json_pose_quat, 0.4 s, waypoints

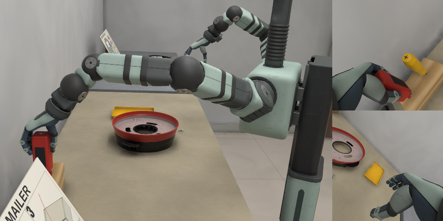R 431 -285 278, 0 0 -100, 97 26 0, 70, tips 12 -2 104, 17 81 106, 3 81 105, -11 81 102. L 543 595 181, 0 -1 -100, -90 -44 0, 36, tips 14 -11 105, 18 -60 105, 3 -60 105, -11 -61 102. Base. Camera -103 1272 611, 37 -87 -33, -91 -41 5
{"right": {"position": [0.431, -0.285, 0.278], "rotation": [0.003, 0.609, 0.793, 0.001], "gripper": 0.070, "thumb": [0.012, -0.002, 0.104], "index": [0.017, 0.081, 0.106], "middle": [0.003, 0.081, 0.105], "ring": [-0.011, 0.081, 0.102]}, "left": {"position": [0.543, 0.595, 0.181], "rotation": [0.002, 0.849, -0.528, 0.003], "gripper": 0.036, "thumb": [0.014, -0.011, 0.105], "index": [0.018, -0.060, 0.105], "middle": [0.003, -0.060, 0.105], "ring": [-0.011, -0.061, 0.102]}, "base": [0.000, 0.000, 0.000]}

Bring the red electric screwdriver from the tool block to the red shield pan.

{"right": {"rotation": [0.002, 0.609, 0.793, 0.001], "thumb": [0.013, -0.002, 0.104], "index": [0.017, 0.081, 0.105], "middle": [0.004, 0.082, 0.105]}, "left": {"position": [0.543, 0.596, 0.218], "gripper": 0.022, "thumb": [0.015, -0.041, 0.097], "index": [0.018, -0.043, 0.100], "middle": [0.003, -0.052, 0.102], "ring": [-0.010, -0.056, 0.102]}}
